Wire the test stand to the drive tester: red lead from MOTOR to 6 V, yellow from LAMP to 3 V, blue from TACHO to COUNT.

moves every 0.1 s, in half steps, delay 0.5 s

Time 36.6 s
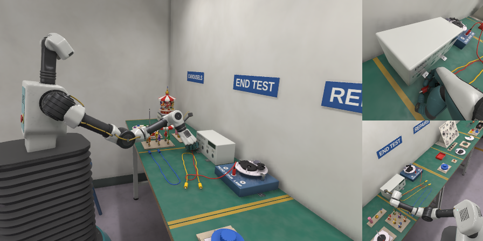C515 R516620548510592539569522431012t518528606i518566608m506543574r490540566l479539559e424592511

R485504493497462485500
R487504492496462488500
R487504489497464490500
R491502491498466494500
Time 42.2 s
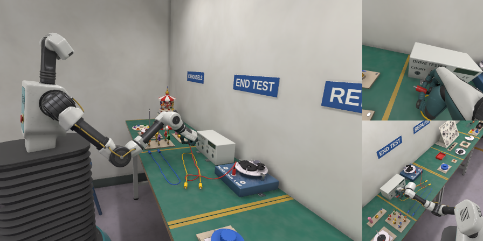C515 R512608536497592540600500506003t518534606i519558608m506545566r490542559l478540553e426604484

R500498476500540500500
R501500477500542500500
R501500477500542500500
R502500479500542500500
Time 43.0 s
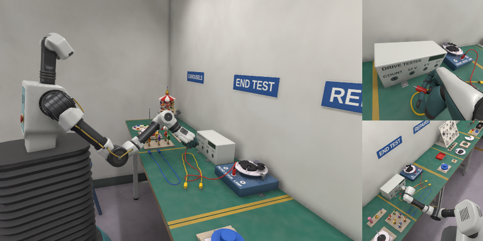C515 R513608526520592535587500451003t518534606i519558608m506545565r490542559l479540553e421607490

R506502481498542501500
R510504480498542501500
R522506479499540498500
R531510478499536498500
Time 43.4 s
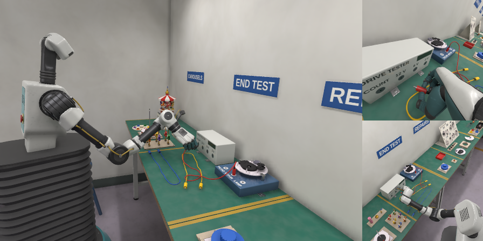C515 R515609522529592528570501428003t518534606i519558608m506545565r490542559l479540553e420605494

R541512485500524500500
R544510496
R531504502
R514498502t501503499i501495497r500501499
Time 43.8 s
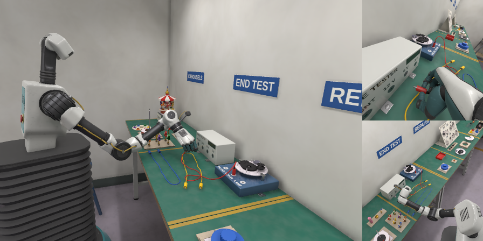C515 R517611517535592519546501411003t518534606i519558608m506545565r490542559l479540553e422602498

R501496502t501502499i501496497m500500499l500501499
R498496501i500496498
Rt500502499
hold
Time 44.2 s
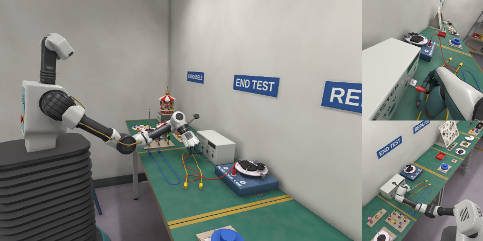C515 R526614515537592513533500406003t518534606i519558608m506545565r490542559l479540553e428595501

hold
R502494503500496500500t500503499i501495498
R508494504500492500500r500500499
R511494505500492500500m500500499
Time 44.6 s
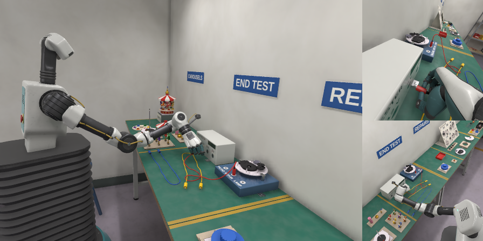C515 R527614515538592514533500406003t519533606i518558608m506545565r490543558l478541552e429593501

R511496505l500500499
R509494506t500504498
R508494504
R505496504
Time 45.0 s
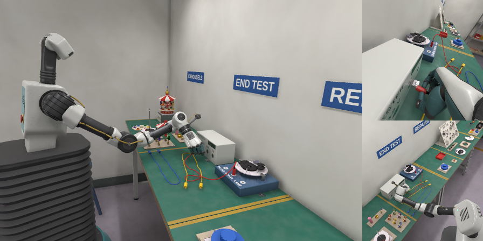C515 R528614516537592514535500406003t519533607i518558608m506545564r490543558l478541552e430593501

R504496502t501505498i501495497r500501499
Rt501506497i501494496m500501499
Ri501493496
Rt502507497i502492496
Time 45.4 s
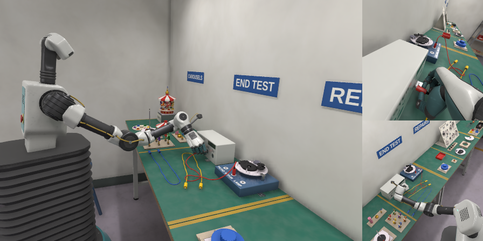C515 R530614516536592515537500407003t518533607i518558608m506545564r490542557l478541551e431591502

Rt502508496i502491495
Rt502509496
hold
hold
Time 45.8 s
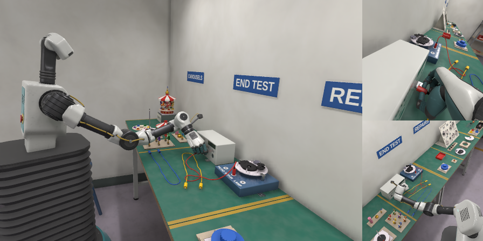C515 R531614517537592515537500407002t518534606i518557607m506545563r490543556l478541551e432590502

R505494506t503516491i503484490m500499501r500499501
R509494509t504525484i505477482l501500501
R514494512t505527482i506475480
R515494514t505527482i507474479r499501499
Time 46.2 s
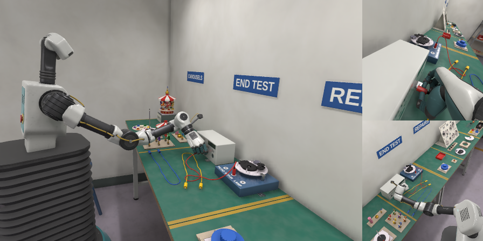C515 R531614517537592515537500407002t518534606i519557607m506546563r490543556l478541551e432590502

R517492517m500500499l500500499
R517492517t505526482
hold
hold
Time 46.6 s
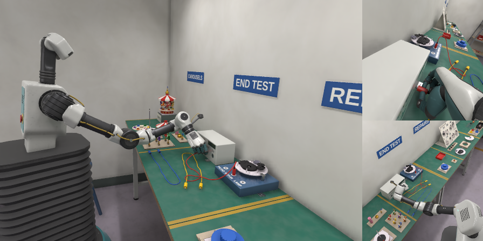C515 R532614517536592515537500407001t517535605i519557607m506545563r490542557l478541551e432589503

R502494506
R496494501
R496494501
hold
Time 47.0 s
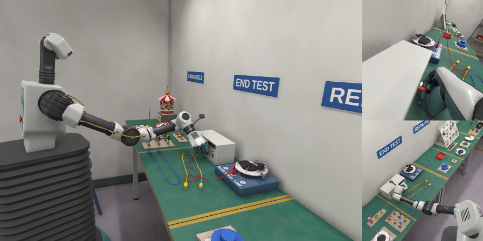C515 R533614518536592514536500407000t515537604i518559607m507545563r490543556l478541551e433585504

hold
R497494502
R494494502
hold
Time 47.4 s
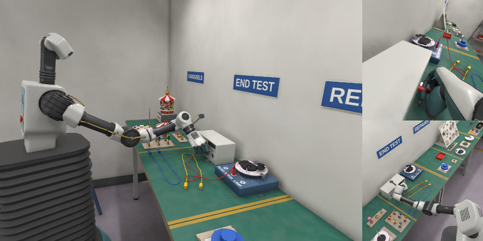C515 R533614518537592515537501407000t516537605i518559607m507545563r490543556l478541551e433586504

hold
hold
R497494502t502514492i503484491
Rt499500500i500499500
Rt500498500i500502500
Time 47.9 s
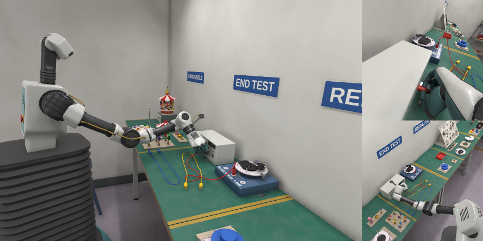C515 R533614518537592515537501407000t516537605i518559608m507545563r490543556l478541551e433587504

Rt500496500i499504499
R496492501t501493501i499506499m500499503r500499502l500499501
R493484497t501492502i499506499m500499506r500500504l501497503
R486464491t501495501i499504500r500499504l501498505
R479442478i500501500m500500506r501497504
R473428455495494504500i500499500m500500506r500497504
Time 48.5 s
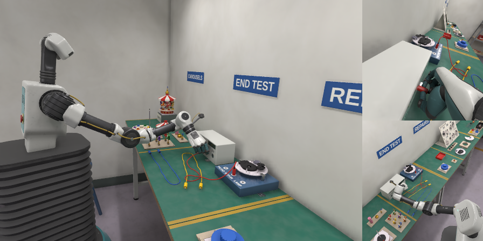C515 R533613518537592515537501407002t516536606i518561609m507545563r490543556l478541551e433587504

R472426437489490508500r500499504l500501503
R477440430481482514500r500500504l500500504
R485458434477478519500m500500501r500500502l500500503
R491474440475476520500r500500502
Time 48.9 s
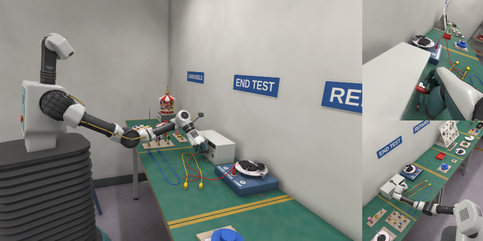C515 R532611518537592515537501407012t517528607i517567607m507543568r490543559l479539554e432588503

R492480444475476520500
R491486447475474520500m500500501
R492490444475474520500
R493494443474476519500
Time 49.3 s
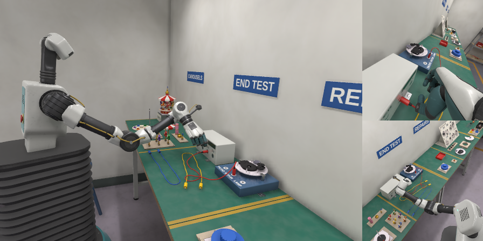C515 R527598506531594511543496410012t517528606i517566607m507543573r490540564l478539558e434590497

R493496443474476519500
R493498443475476520500
R493502443475474520500
R493504443475474520500
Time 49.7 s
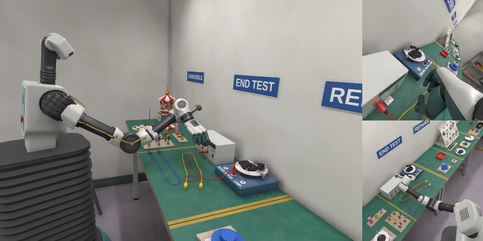C515 R525594494517599499559489420012t517528606i517566607m507543574r490540566l478539559e437589490

R493506443474474519500
R493508443474476519500
R495512445474476519500
R494514447475476520500
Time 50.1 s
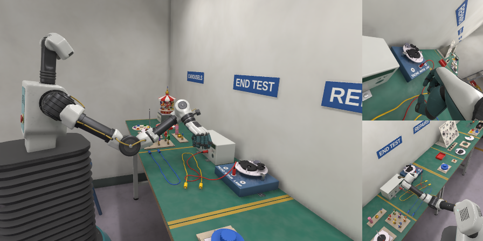C515 R524594482504599484574486434012t517528606i517566607m507543574r490540566l478539559e438590483

R494516450477474519500
R494518450477474519500
R493524449475474520500
R492532444474476519500
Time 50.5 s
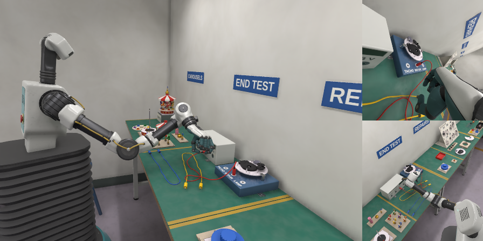C515 R523596470496594466586486451012t517528606i517566607m507543574r490540566l478539559e438592475

R492540441477478516500
R493546449485486511500
R494544465494494505500
R494528482498498501500
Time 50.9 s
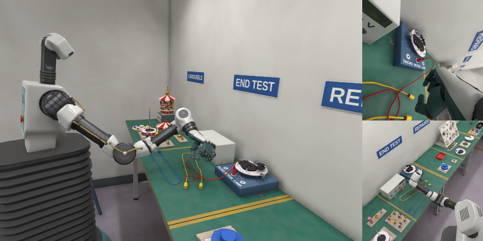C515 R522600459490586450595492468012t517528606i517566607m507543574r490540566l478539559e436594466

R498512494
hold
hold
hold
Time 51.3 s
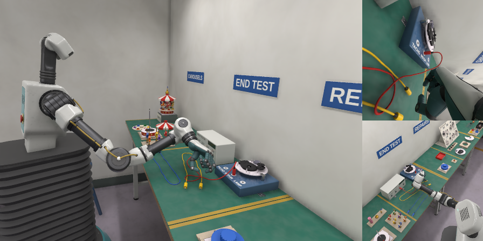C515 R521608448489576436599500483012t517528606i517566607m507543574r490540566l478539559e432597456

hold
R496506501
R496516501500502500500
R496526501
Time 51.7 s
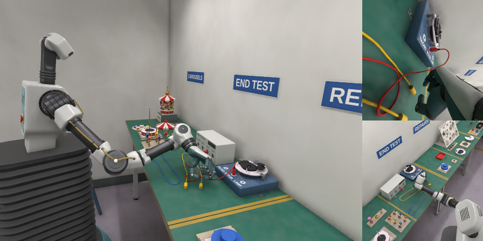C515 R521612445489576436599500484012t517528606i517566607m507543574r490540566l478539559e431598454

R498526501499502498500
R497526500
R497520500
R497512500
R497506500
hold
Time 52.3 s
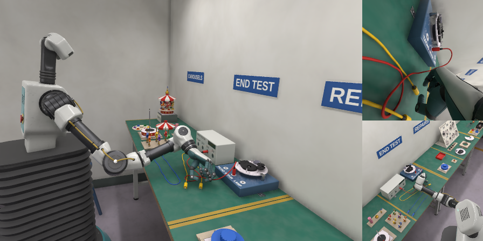C515 R521615445489576436599500483012t517528606i517566607m507543574r490540566l478539559e430599454

hold
Rt501505500i501495500
hold
hold
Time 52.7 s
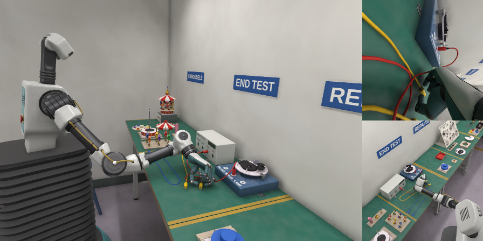C515 R521620445489575435598500483012t517528606i517566607m507543574r490540566l478539559e429601455

Ri500495500
hold
Rt500497500i500496500
Rt500498500i500499500
Rt500502499i500497499m500500498r500500499l501500499
